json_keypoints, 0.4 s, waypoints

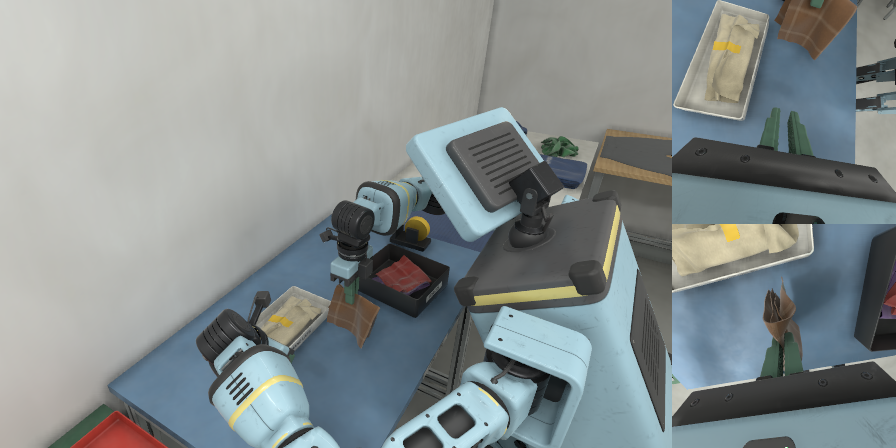R 458 128 143, 0 1 -100, 1 -100 -1, 4. L 479 355 141, 0 -64 -77, -100 0 0, 13. Base. Camera 37 838 821, 47 -72 -50, -84 -54 -1
{"right": {"points": [457.8, 126.3, 263.2, 457.5, 140.1, 143.4, 457.7, 115.8, 143.0]}, "left": {"points": [479.2, 432.4, 232.3, 462.5, 355.2, 140.5, 495.3, 355.1, 140.5]}, "base": [0.0, 0.0, 0.000]}

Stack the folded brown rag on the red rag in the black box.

{"right": {"points": [458.7, 75.1, 273.8, 458.1, 88.8, 154.0, 457.2, 64.9, 153.7]}, "left": {"points": [479.4, 432.3, 232.4, 462.6, 355.1, 140.6, 495.4, 355.0, 140.5]}}
